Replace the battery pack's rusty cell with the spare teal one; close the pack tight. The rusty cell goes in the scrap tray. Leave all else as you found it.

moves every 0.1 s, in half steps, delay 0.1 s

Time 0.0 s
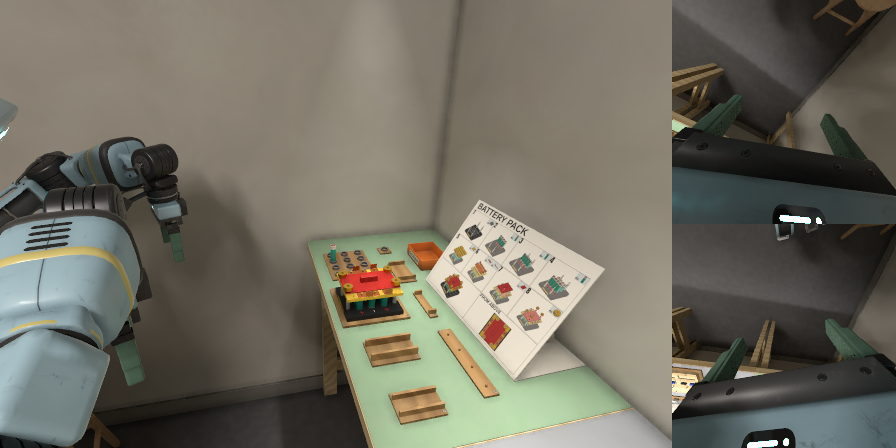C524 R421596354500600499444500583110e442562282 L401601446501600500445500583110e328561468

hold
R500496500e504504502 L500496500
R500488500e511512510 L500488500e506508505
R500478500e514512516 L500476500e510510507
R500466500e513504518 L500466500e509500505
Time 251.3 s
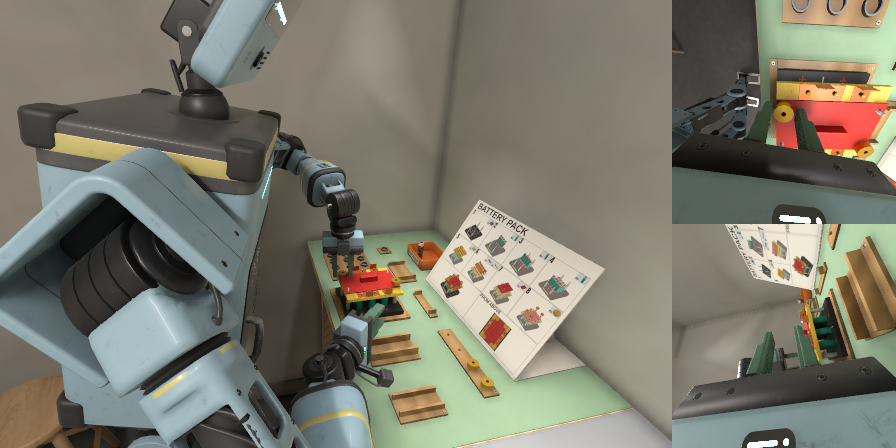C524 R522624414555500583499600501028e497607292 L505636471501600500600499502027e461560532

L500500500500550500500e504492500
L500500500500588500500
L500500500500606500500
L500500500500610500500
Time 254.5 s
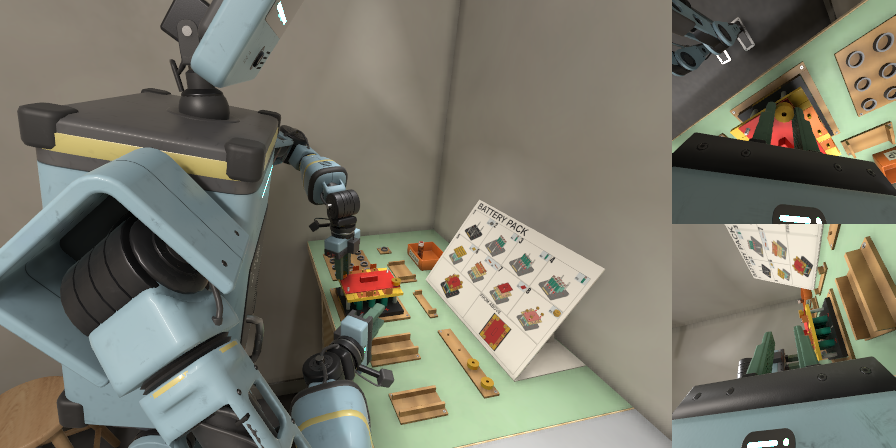C524 R522624414555500583499600501028e497607292 L505636471501600500558499582025e464555531

L502500501500392500500
L501500503500392500500
L502500501500392500500
L500500500500392500500
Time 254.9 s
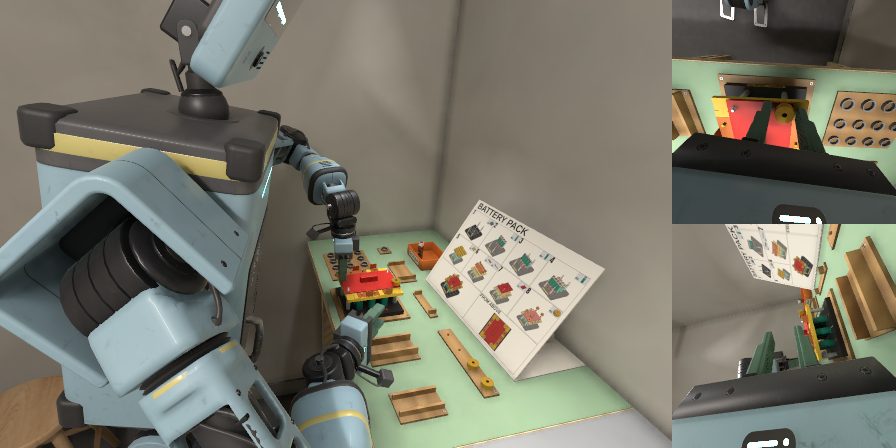C524 R522624414555500583499600501028e497607292 L505636471501600500488500599035e464555531

L500500500500392500500
L500500500500392500500e500500500
L500500500500392500500
L501500498498392499500
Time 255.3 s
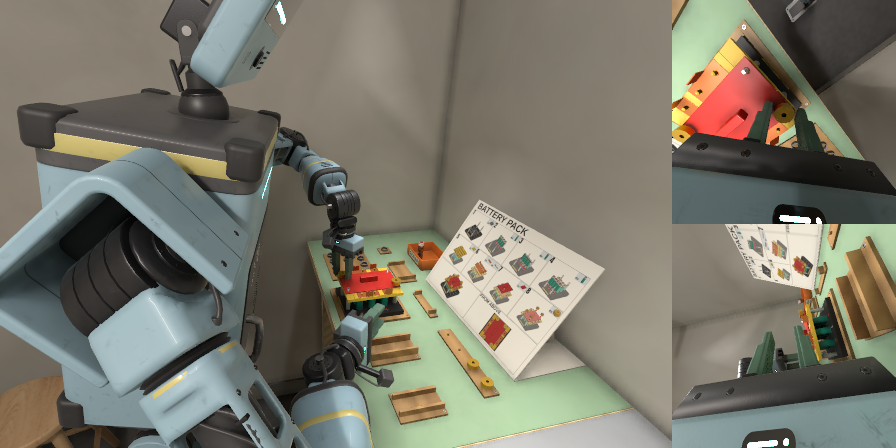C524 R522624414555500583499600501028e497607292 L505636471500600500419500559033e464556531

L500500500498390499500
L500500500500390500500
L500500500500392500500e503498499
L500500500500392500500
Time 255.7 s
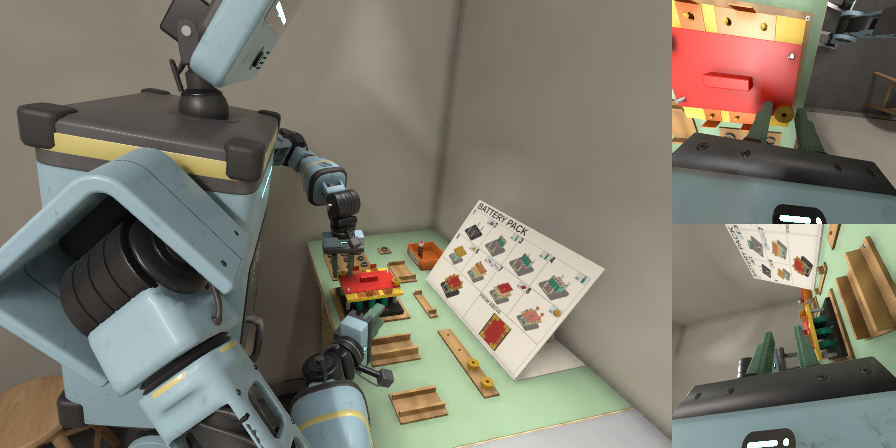C524 R522624414555500583499600501028e497607292 L505636471501600500402501481033e463557531

L500500500500392500500
L498500499500392500500
L500500500500392500500
L500500500500392500500
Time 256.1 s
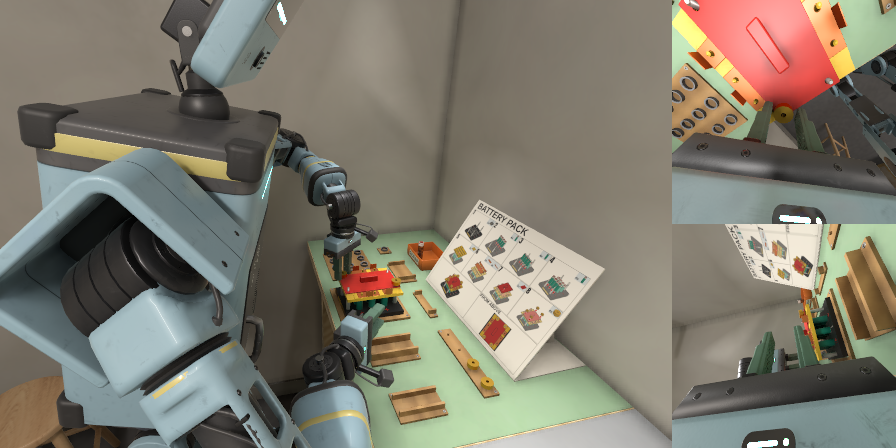C524 R522624414555500583499600501028e497607292 L505636471501600500446500416033e462557531

L500500500500392500500
L500500500500392500500e500498500
L500500500500392500500
L502500501500392500500
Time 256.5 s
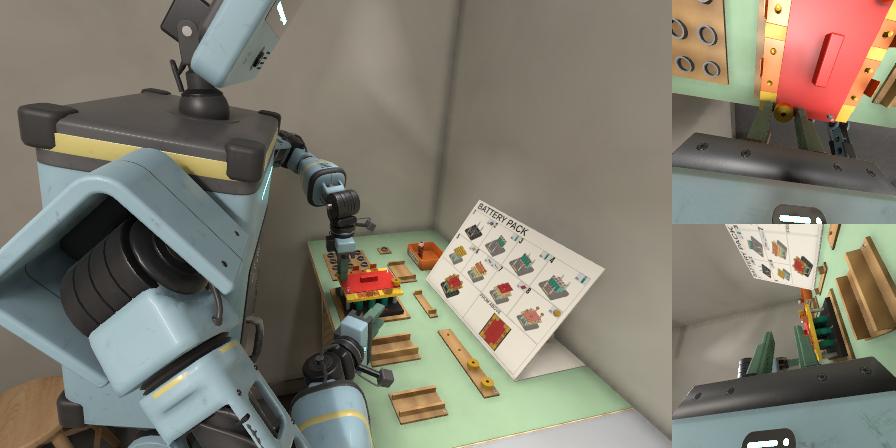C524 R522624414555500583499600501028e497607292 L505636471501600500524499403033e462558532

L500502500500392500500
L500500500500392500500
L500500500500392500500
L500500500500398500500
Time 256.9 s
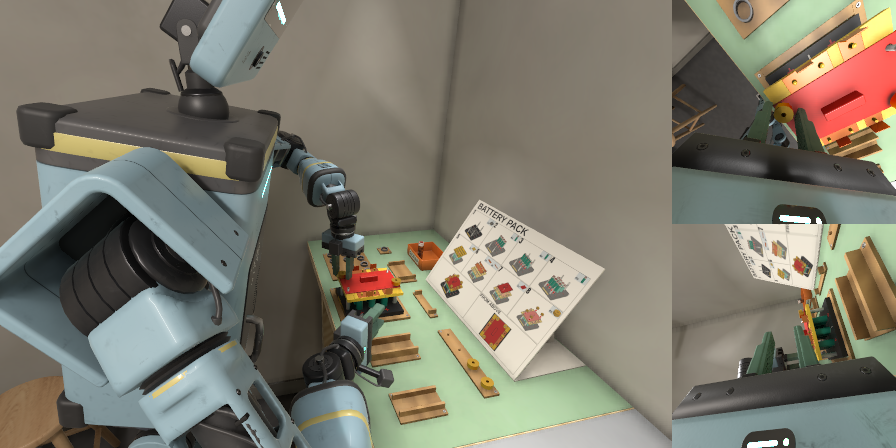C524 R522624414555500583499600501028e497607292 L505637471501600500587499451033e461559531

L500500500500430500500e502496501
L500500500500468500483
L500500500500494500500
L500500500500512500500
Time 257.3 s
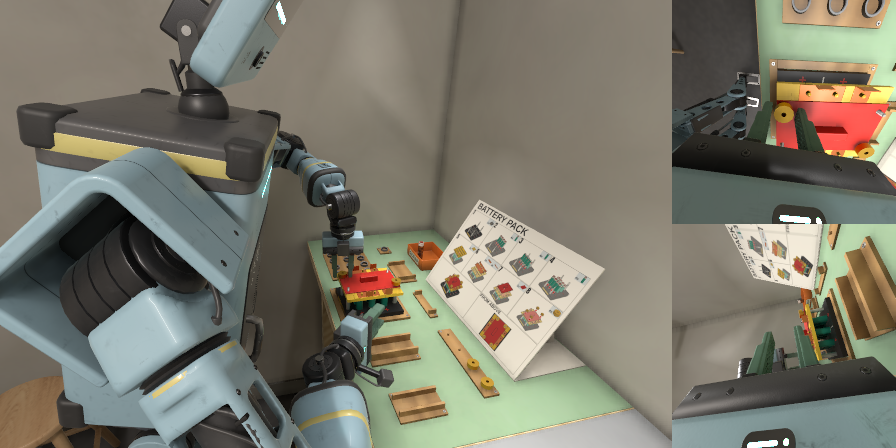C524 R522624414555500583499600501028e497607292 L505636471501600500600499502033e461559531

L500500500500552500500
L500500500500590500500
L500500500500606500500
L500500500500608500500
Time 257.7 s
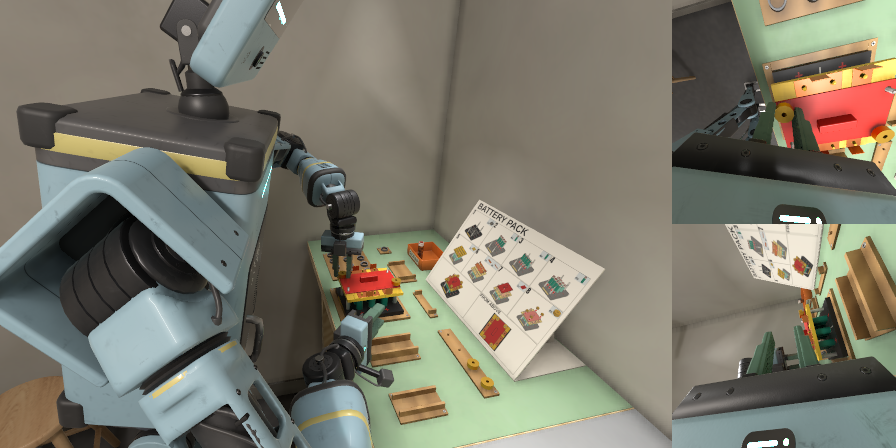C524 R522624414555500583499600501028e497607292 L505637471501600500594499467025e461559531

L500500500500610500500
L500500500500610500500e504492500
L500500500500610500500
L500500500500610500500
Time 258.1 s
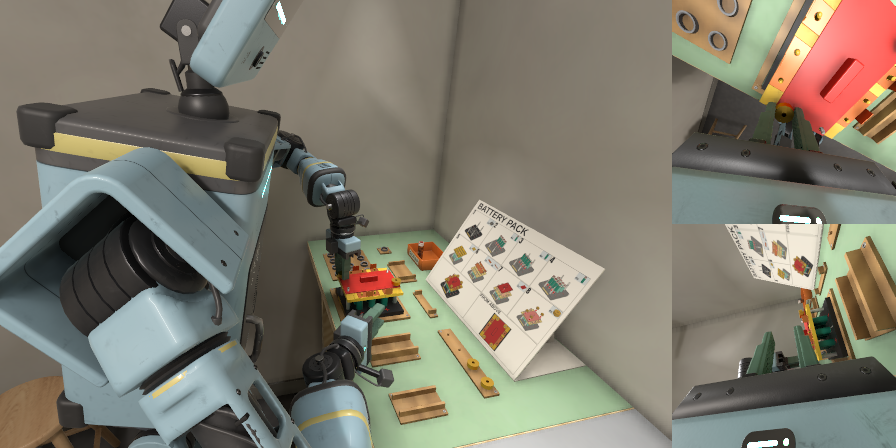C524 R522624414555500583499600501028e497607292 L505637471501600499540499408025e462558531

L501500498500610500500
L501500498500610500500
L501500498500610500500
L501500498500610500500e506492501
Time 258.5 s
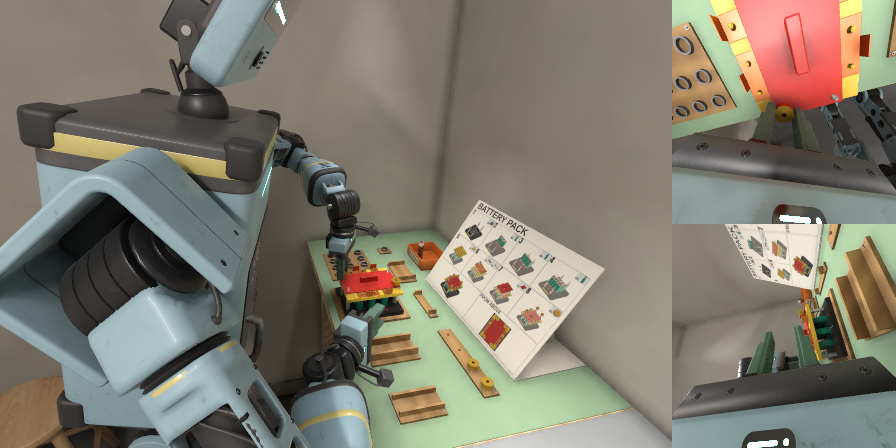C524 R522624414555500583499600501028e497607292 L505637471501600499459500409025e462558531

L501500498500610500500
L501500498500610500500
L501500498500610500500
L501500498500610500500
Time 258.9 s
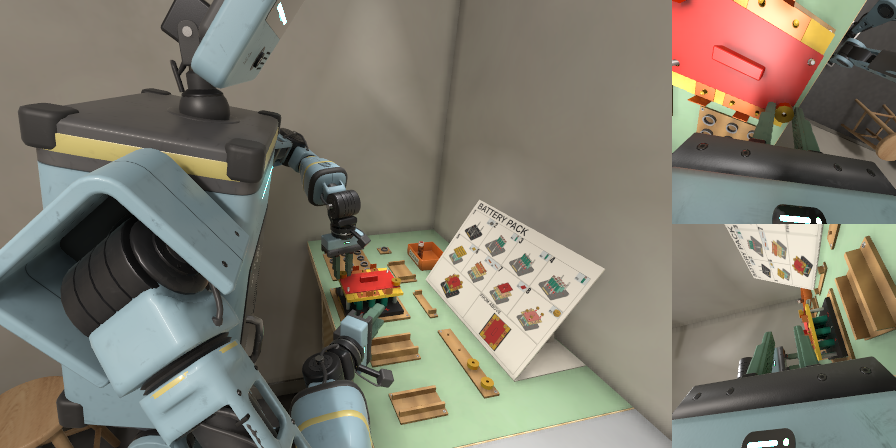C524 R522624414555500583499600501028e497607292 L505637471500600500405500468025e463557531

L501500498500610500500e504492500
L501500498500610500500
L501500498500610500500
L498500499500610500500
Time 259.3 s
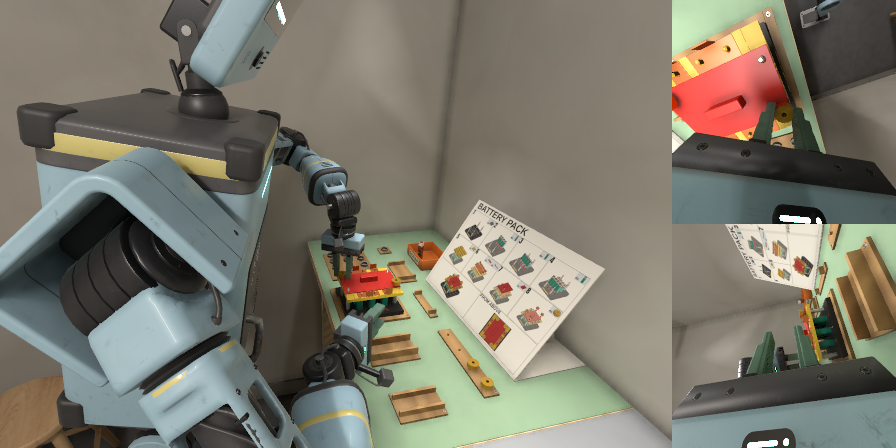C524 R522624414555500583499600501028e497607292 L505637471500600500412500548025e464556531

L500500500500610500500
L500500500500610500500
L500500500500610500500e504492500
L500500500500610500500
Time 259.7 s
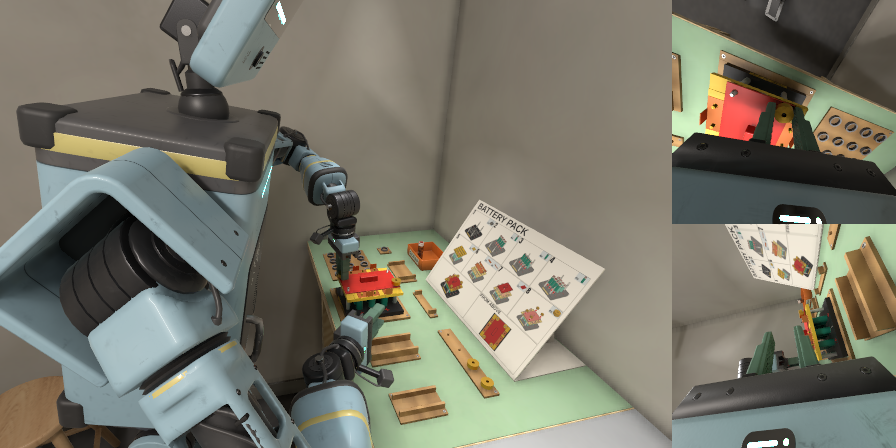C524 R522624414555500583499600501028e497607292 L505637471501600500475500597025e463556531

L500500500500596500500
L500500500500578500500
L500500500500556500500
L500500500500536500500
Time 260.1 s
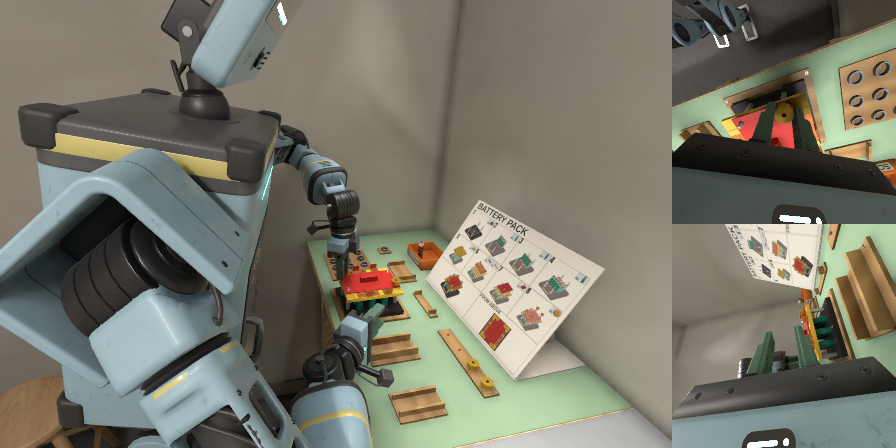C524 R522624414555500583499600501028e497607292 L505637471501600500543500590025e464555531

L500500500500520500500
hold
hold
L500500500502502501510
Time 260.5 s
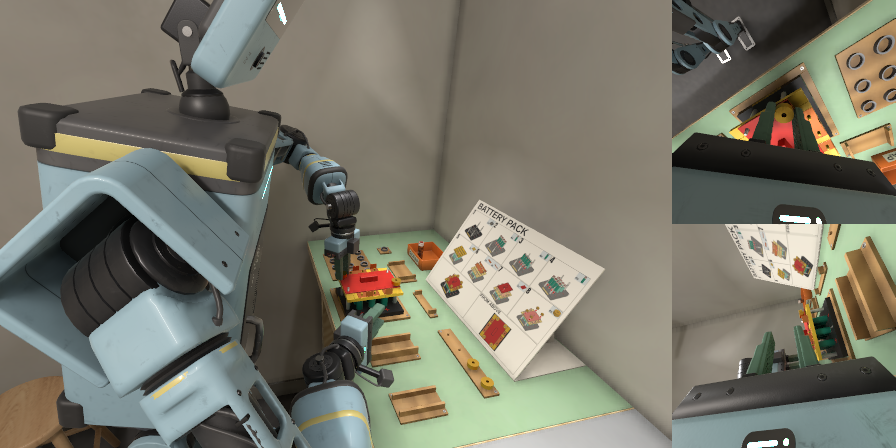C524 R522624414555500583499600501028e497607292 L505637471501600500557500582025e464555531

L500500500502502501507
L501496498
L505474496500494500500
L513454489500484500500
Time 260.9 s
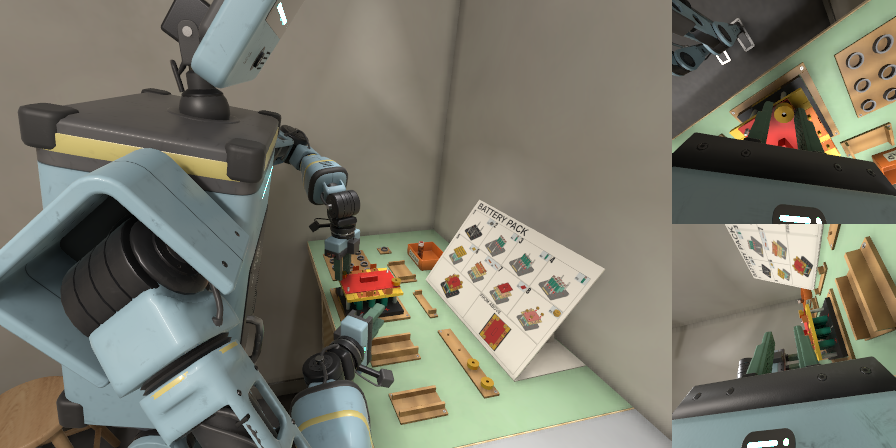C524 R522624414555500583499600501028e497607292 L505636471501600500557499582032e464555531

L537464463500478500500e551490484
L565484437500474500500e598498463
L580496425500472500503
L581500423500472500500
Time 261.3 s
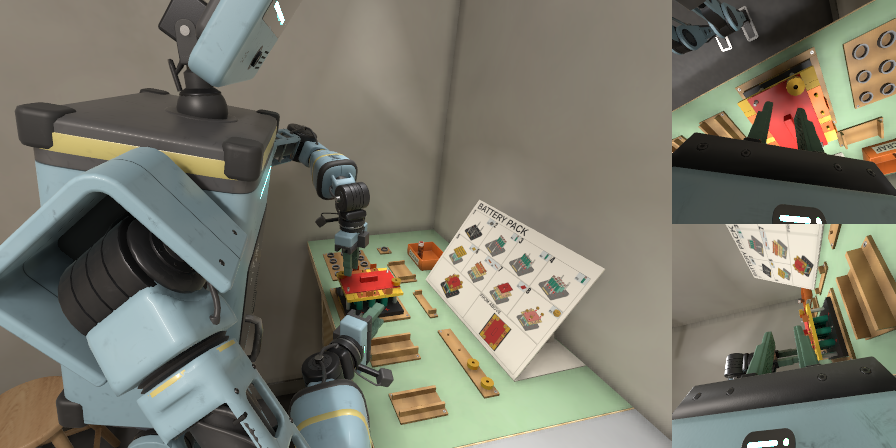C524 R522624414555500583499600501028e497607292 L513629463501600500544499590032e475553528

L578500424498472499500
L577502425498472499500
L577506425500474500500
L577512425500474500500
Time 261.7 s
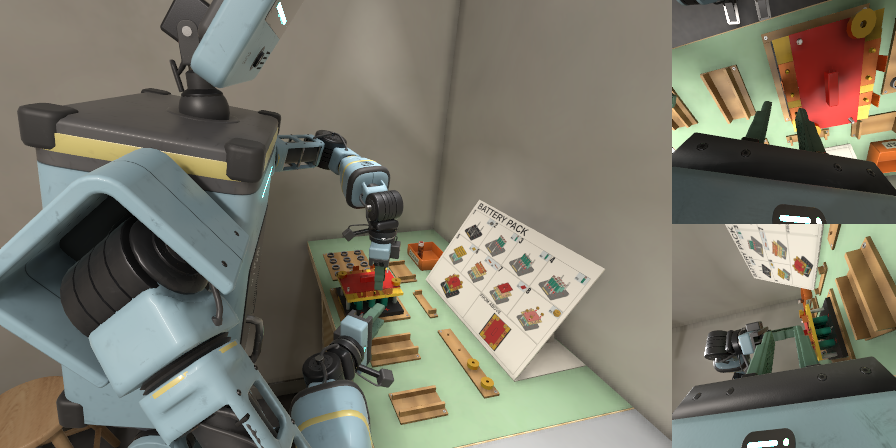C524 R522624414555500583499600501028e497607292 L530629447501600500524500597035e496556514

L578520424499472497500
L577526425499472497500
L577528427500474500500e553518412
L576528429500474500503e546516409
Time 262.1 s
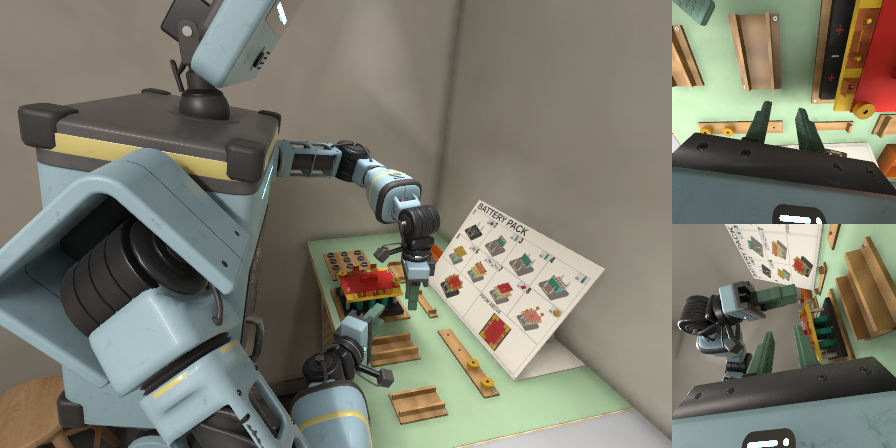C524 R522624414555500583499600501028e497607292 L547633430501600500503500600035e511561496

L578528428499472497500
L578528428499472497500
L575532431501474498500
L571530433501474498500
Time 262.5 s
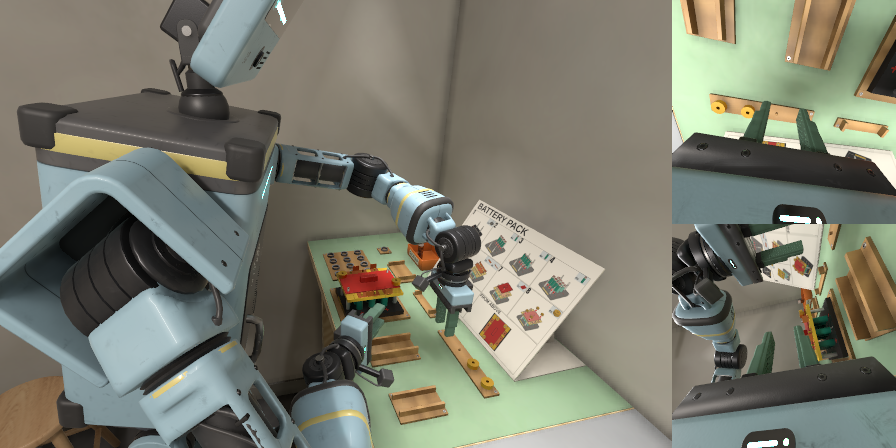C524 R522624414555500583499600501028e497607292 L564640414500600500483500598038e520565475

L553536451499476497500
L532540474499482497500
L515530492501490498500
hold
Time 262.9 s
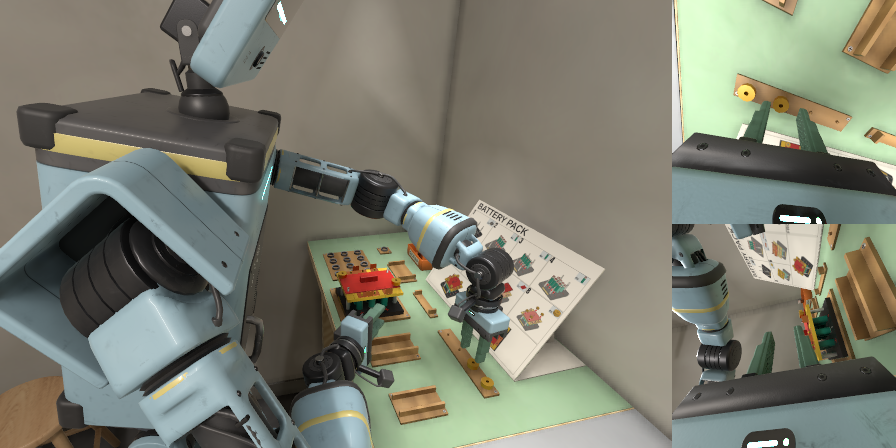C524 R522624414555500583499600501028e497607292 L575647403500600500466500594038e522571455

hold
hold
hold
hold
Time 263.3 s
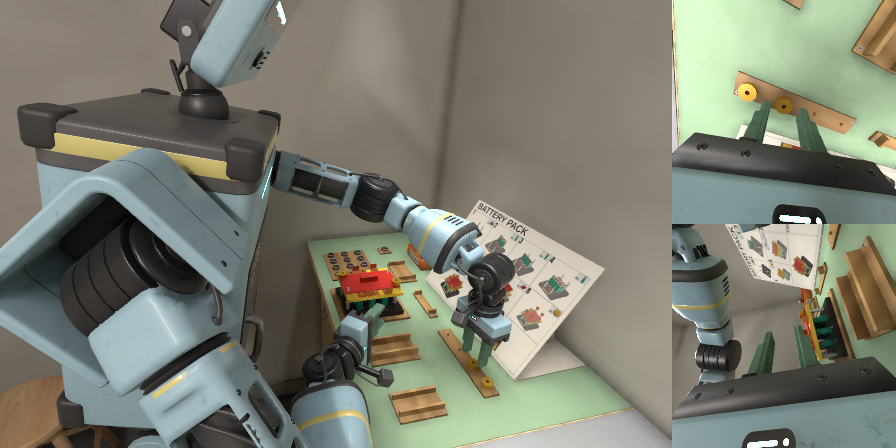C524 R522624414555500583499600501028e497607292 L576648403500600500464500593038e522571454

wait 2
L502512501
L502524501
L500530500
L502524501
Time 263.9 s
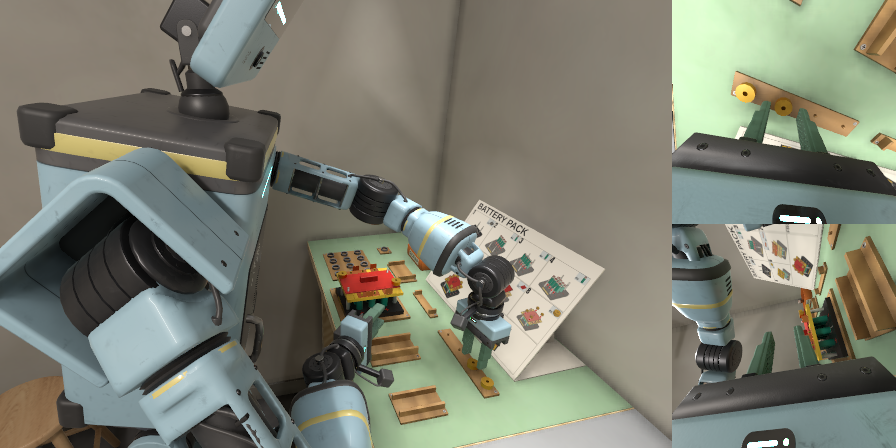C524 R522624414555500583499600501028e497607292 L576651403500600500464500593038e521573452

L500514500
hold
hold
L500500500500500500477
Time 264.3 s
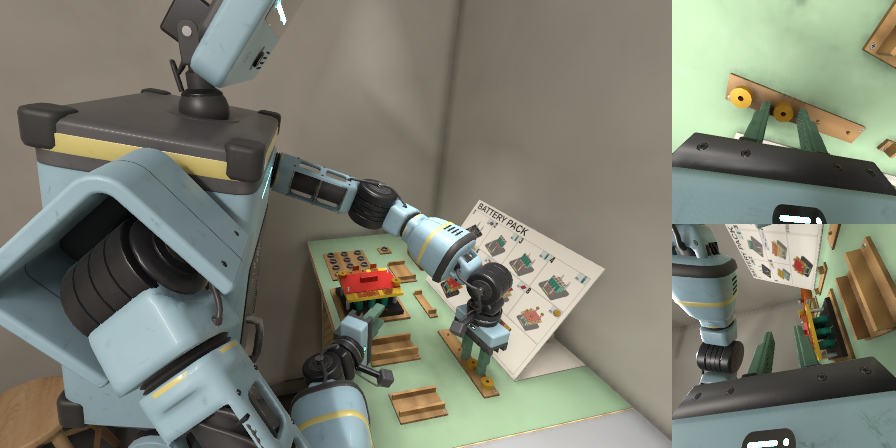C524 R522624414555500583499600501028e497607292 L576654403500600500464500593038e521574451

hold
hold
hold
hold
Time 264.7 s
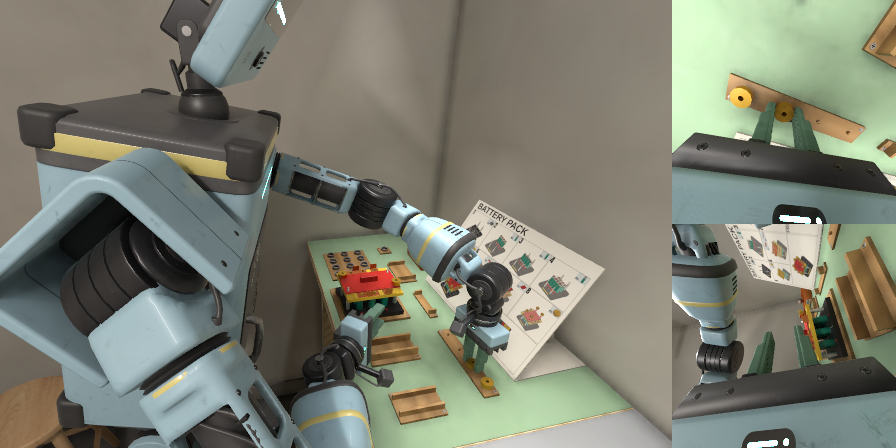C524 R522624414555500583499600501028e497607292 L576654403500600500464500593025e521574451

hold
L500480500500490500500
L497460501500480500500
L487450511498472499500
L469452524500466500500
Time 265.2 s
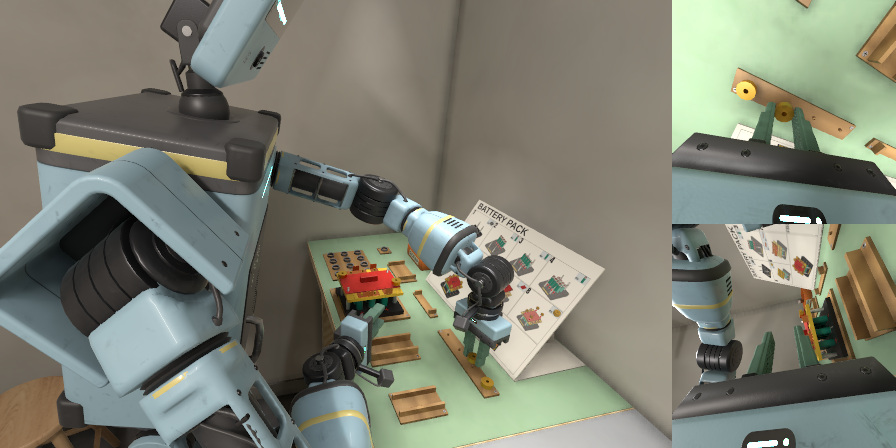C524 R522624414555500583499600501028e497607292 L576649403501600500455500589025e521572453

L454460537500462500500
L444468543499462502500
L439474547499462502500
L439474547499462502500
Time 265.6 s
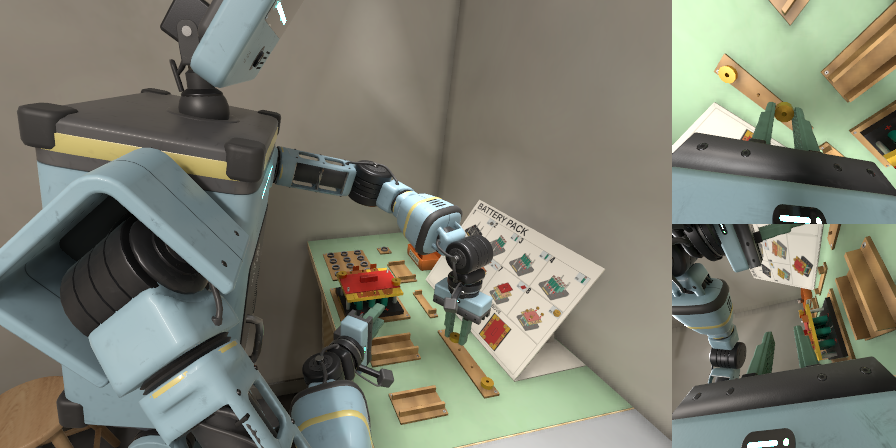C524 R522624414555500583499600501028e497607292 L565641411501600500432501574025e521567470

L439474547501464503500
L439474547501464503500
L437474546500462500500
L437474546500462500500
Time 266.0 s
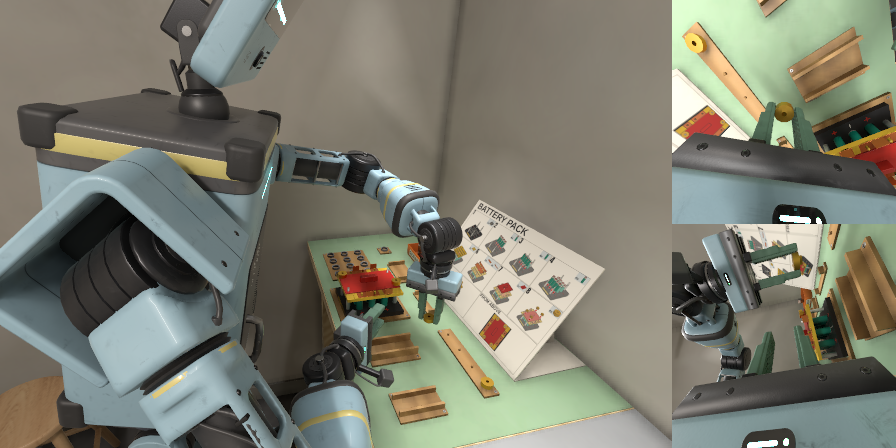C524 R522624414555500583499600501028e497607292 L552635421501600500415501552025e516564486

L439474547499462502500
L440474545499462502500
L440476545502464501500
L439476547502464501500
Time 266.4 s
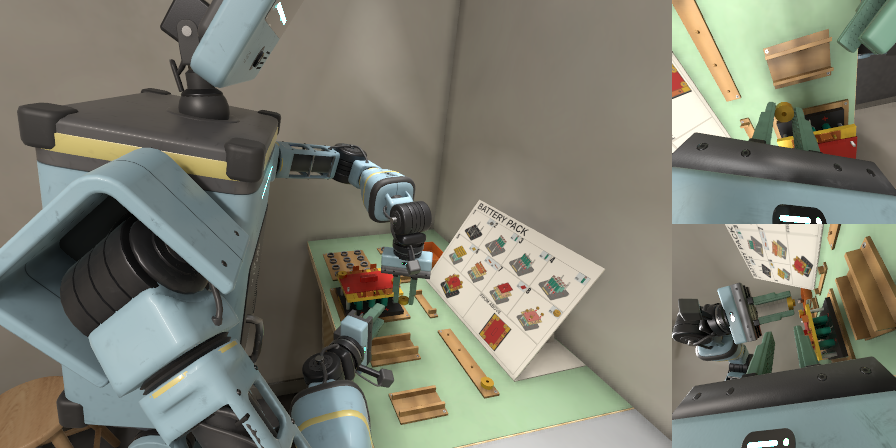C524 R522624414555500583499600501028e497607292 L538629431501600499403501526025e508562500

L437478546499462502500
L437482546499462502500
L436488548502464501500
L436492548502464501500
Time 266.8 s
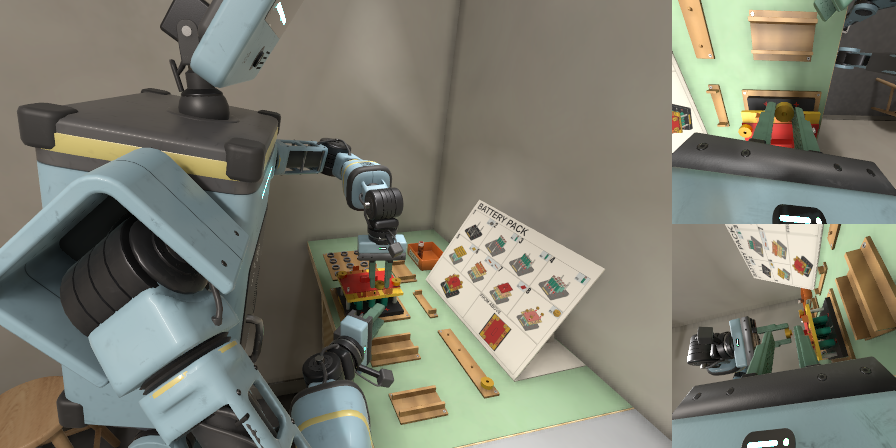C524 R522624414555500583499600501028e497607292 L525625442501600499400501498025e498560512

L436494548499464502500
L439496547499464502500e437486544
L451496538500470500500
L465498527500472500500
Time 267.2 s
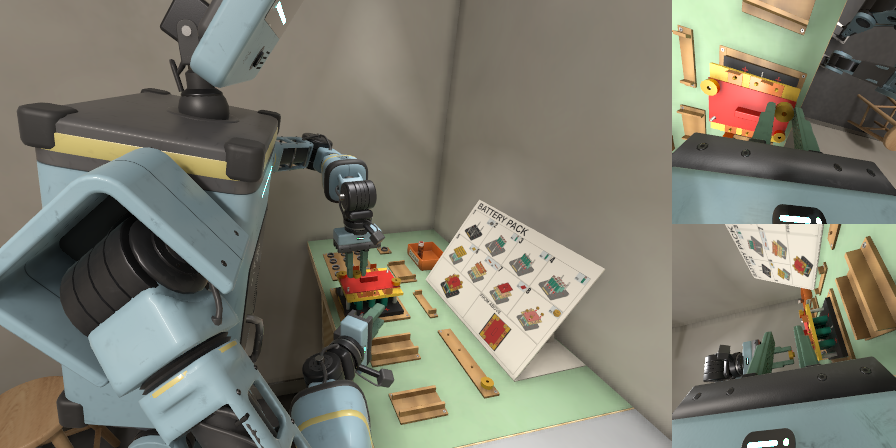C524 R522624414555500583499600501028e497607292 L511624452501600499404501471025e484558522

L481500515502448501500
L494500503500420500500
L500502500500408500500
L500502500499404502500
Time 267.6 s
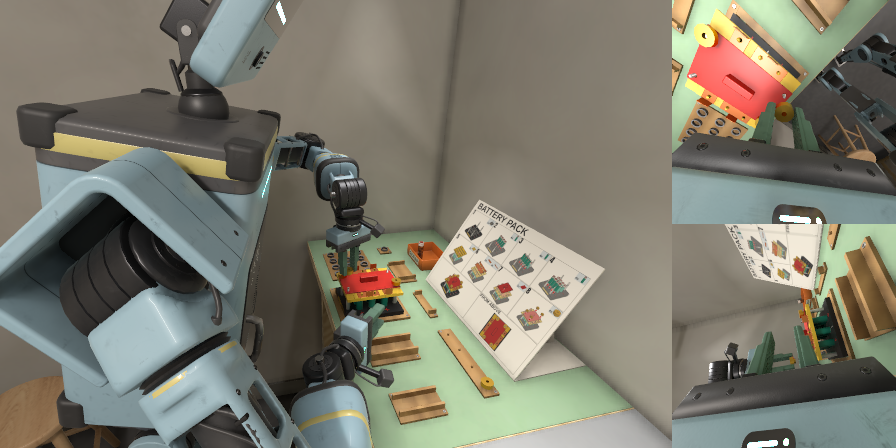C524 R522624414555500583499600501028e497607292 L508624455501600500427500432025e478558526

L500502500500404500500e500502500
L500502500500404500500
L501500498500404500500
L500502500500402500500
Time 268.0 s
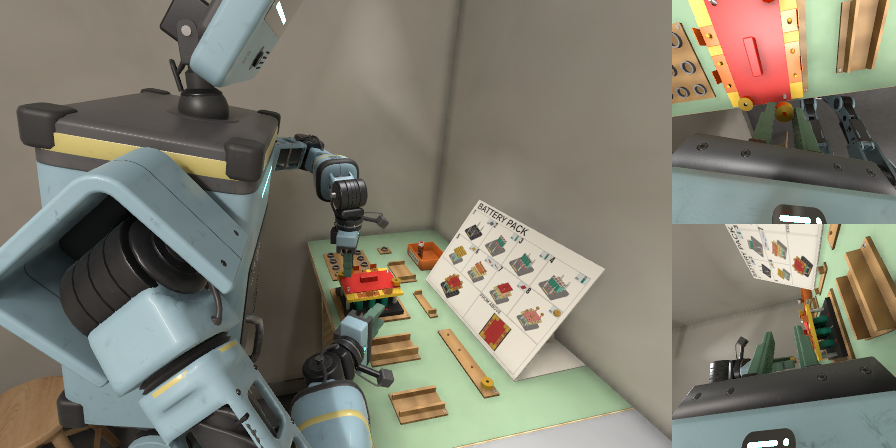C524 R522624414555500583499600501028e497607292 L508624455501600499491499400025e477560526

L500502500500402500500
L500502500500404500500e500502500
L500502500500404500500
L502500501500404500500
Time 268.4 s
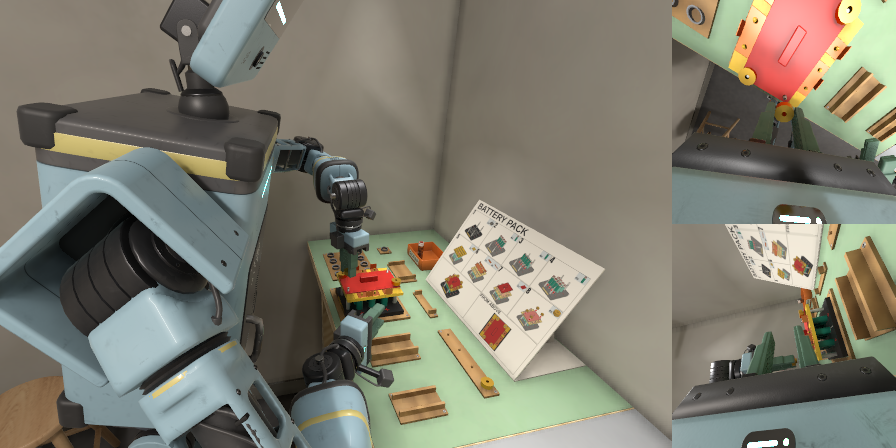C524 R522624414555500583499600501028e497607292 L508624455501600499560499420025e477561526

L500500500500404500500
L500502500500410500500
L500502500500444500500
L500500500500480500500
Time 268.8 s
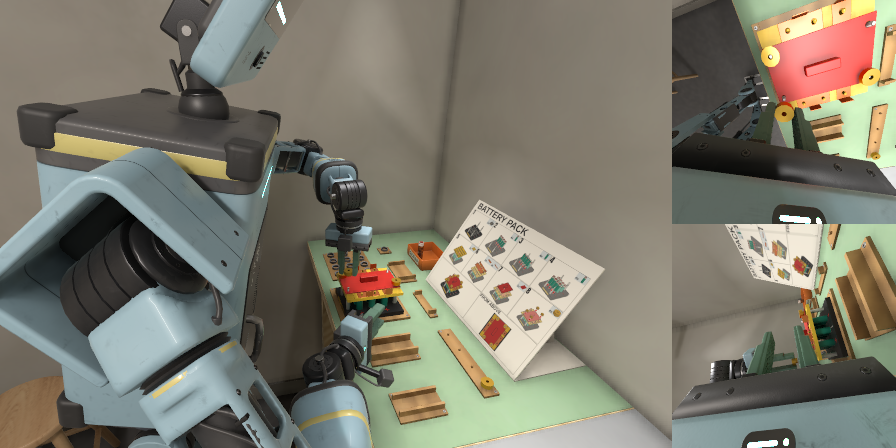C524 R522624414555500583499600501028e497607292 L508625455501600500597499474025e476563525

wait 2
L500500500500500500500
hold
L501512498
L500534496e505508496
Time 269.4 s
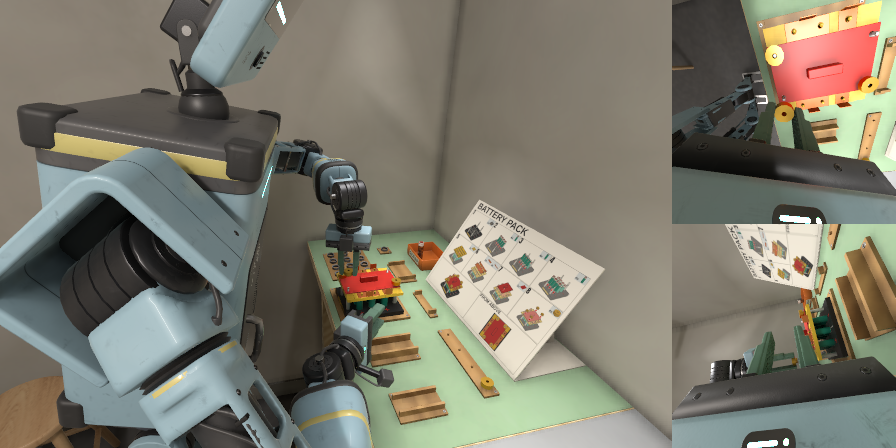C524 R522624414555500583499600501028e497607292 L508625455501600500598499478025e476564525

L499544497e505512496
L499538497
L499530497
L501520498
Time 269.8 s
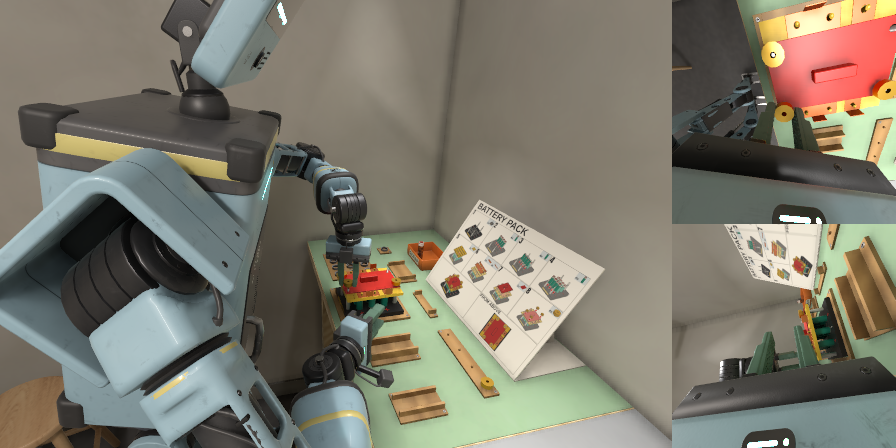C524 R522624414555500583499600501028e497607292 L508633454501600500598499478025e477566524

L500514500
hold
hold
L500504500500546500500
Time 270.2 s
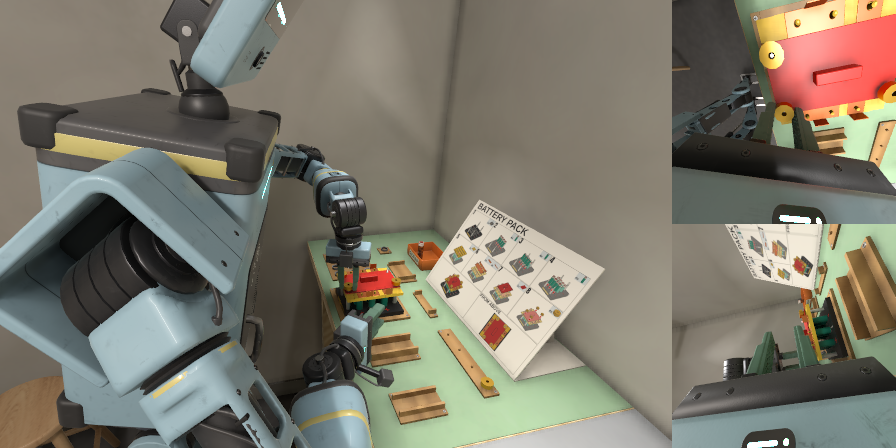C524 R522624414555500583499600501028e497607292 L508635454501600500598499478025e477568524

L498504499500592500500
L498504499499608502500e504488500
L498504499499610502500
L500504500500610500500
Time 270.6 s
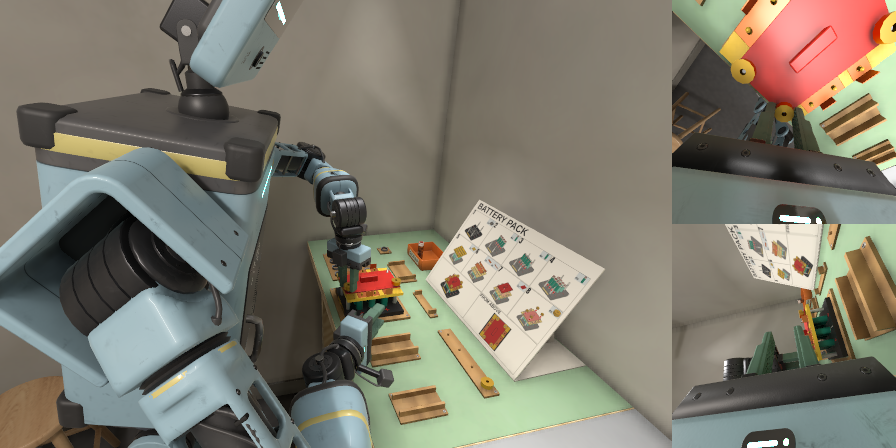C524 R522624414555500583499600501028e497607292 L508635454501600500566499425025e478566524

L500504500500610500500e507488499
L500504500500612500500
L500502500500612500500
L500502500500610500500
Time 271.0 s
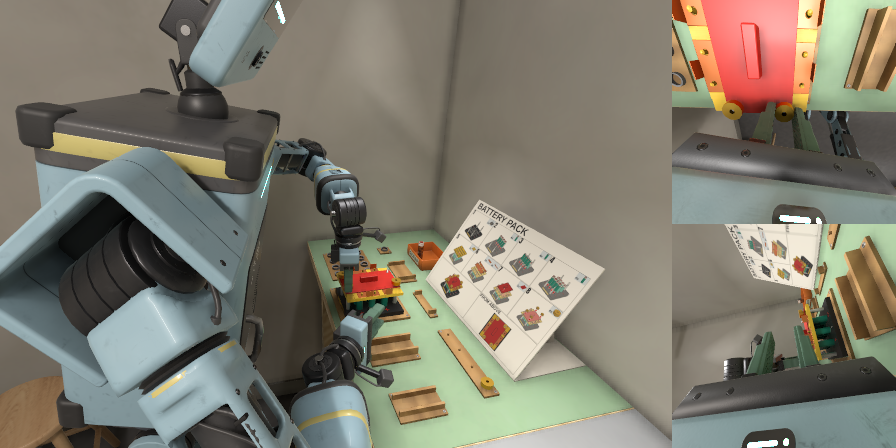C524 R522624414555500583499600501028e496607292 L508636454501600499489499401025e479563524

L500502500500610500500e510488498
L500502500500612500500
L500502500500612500500
L500502500500610500500
